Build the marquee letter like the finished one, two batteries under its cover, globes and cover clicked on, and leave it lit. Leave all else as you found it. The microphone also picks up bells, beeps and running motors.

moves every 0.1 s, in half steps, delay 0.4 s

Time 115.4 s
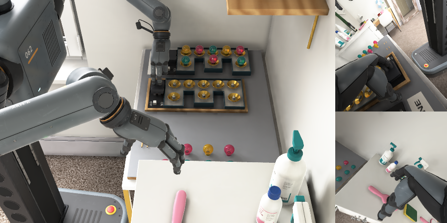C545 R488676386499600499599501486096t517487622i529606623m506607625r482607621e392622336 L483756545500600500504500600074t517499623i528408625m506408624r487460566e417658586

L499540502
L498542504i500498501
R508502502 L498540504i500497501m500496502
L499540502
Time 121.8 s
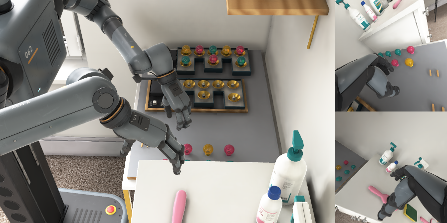C545 R488676386499600499599501486096t517487622i529606623m506607625r482607621e392622336 L500749480500600500439500579046t517484623i526422625m506422624r487460567e430698565

L514508440501482498500
L509514460
L505514480500496500500
R501500503 L501508494
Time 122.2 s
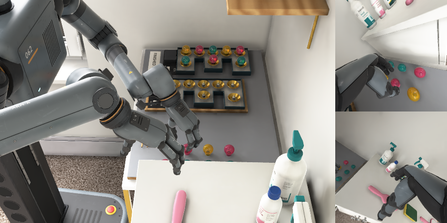C545 R488676386499600499599501486096t517487622i529606623m506607625r482607621e392622336 L506749455500600500420500561046t517484623i526422625m506422624r487460567e436711543

hold
hold
R499500497 L500500500
hold
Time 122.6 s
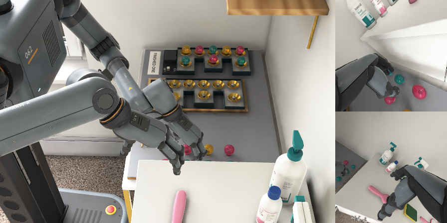C545 R488676386499600499599501486096t517487622i529606623m506607625r482607621e392622336 L509752446500600500416500554046t517484623i526422625m506422624r487460567e439714533

hold
hold
L499508493
L498516486
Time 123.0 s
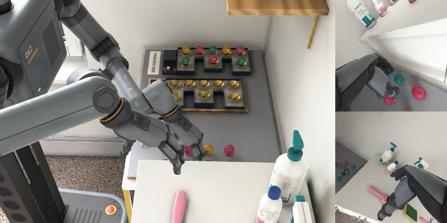C545 R488676386499600499599501486096t517487622i529606623m506607625r482607621e392622336 L509752446500600500415500553046t517484623i526422625m506422624r487460567e438714533

L497524487
L499526493
L498524499
L500516500
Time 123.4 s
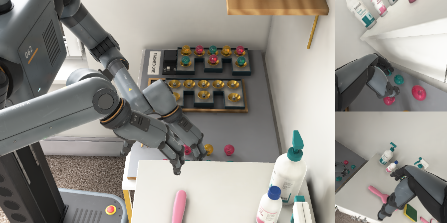C545 R488676386499600499599501486096t517487622i529606623m506607625r482607621e392622336 L509752445500600500415500553046t517484623i526422625m506422624r487460567e438715532

hold
L500502500
hold
hold
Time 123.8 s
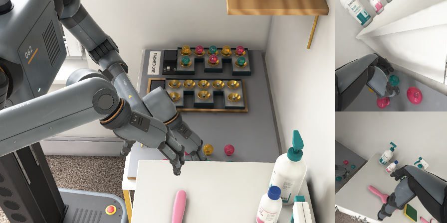C545 R488676386499600499599501486096t517487622i529606623m506607625r482607621e392622336 L508758443500600500415500553046t517484623i526422625m506422624r487460567e438715531

Lt500494500i499505500m500505500
Lt500489500i499511500m500511500
Lt500488500i499512500m500512500
Lt500499500i500501500m500501500
Lt501492499i500504499m500503499r500500498
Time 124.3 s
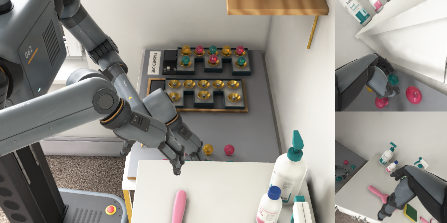C545 R488676386499600499599501486096t517487622i529606623m506607625r482607621e392622336 L508759443500600500415500553046t517484623i526422625m506422624r487460567e438715531

Lt501484496i499507498m500507497r500500497
Lt502477493i499512497m500512496r500500497
Li499511497r500500497
L500490500t502480493i499512497m500512496r500500497
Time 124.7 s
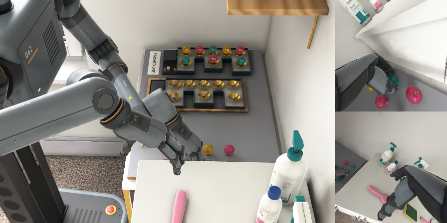C545 R488676386499600499599501486096t517487622i529606623m506607625r482607621e392622336 L508759443500600500415500553029t517476624i526431625m506430625r487460567e438715531

L499474502t502480494r500500497
L498458513r500500497
L497446528500502500500m500511496r500500497
L497450552500504500500
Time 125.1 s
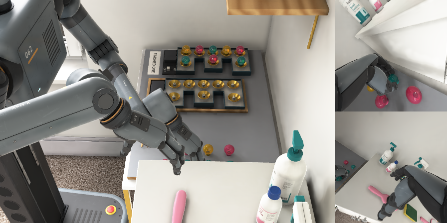C545 R488676386499600499599501486096t517487622i529606623m506607625r482607621e392622336 L508759443500600500415500553023t517472623i525432624m506432624r487460563e438715531

L494466580500506500500r500499498
L491484598500506500500
R501498503 L490494605500506500500
R499498502 L491500603499506502500t503479493r500499499
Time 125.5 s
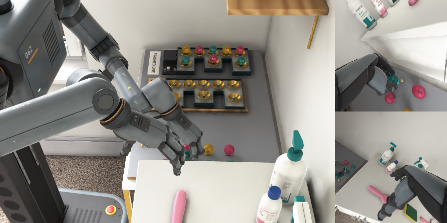C545 R488676386499600500599501486096t517487622i529606623m506607625r482607621e392622336 L508749447501600500416500554023t516472623i525433624m506433624r487460559e438714533

L491502603499506502500
L491500603502506501500
L491500603502506501500e461440574
L491500603500506500500
